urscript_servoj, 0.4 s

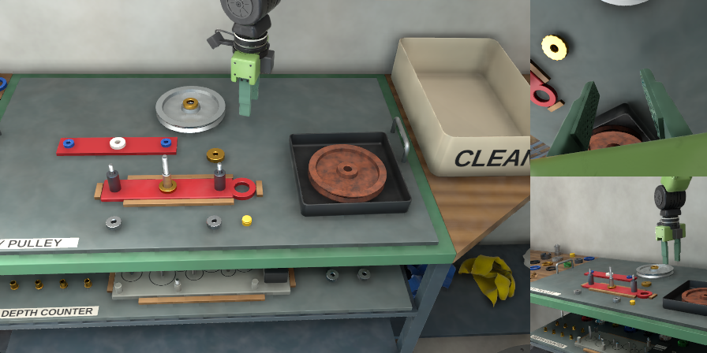R joints 9 46 99 0 36 -15, 883 -124 97, 0 0 -100, 10 -99 0, 51. Torso joints 658. Camera 567 758 775, 21 -70 -68, -94 -33 4
servoj([0.1508, 0.7999, 1.7200, 0.0065, 0.6248, -0.2587])
rq_move(130)
set_torso([0.658])

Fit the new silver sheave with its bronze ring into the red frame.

servoj([0.1561, 0.9121, 1.4544, 0.0051, 0.7717, -0.2619])
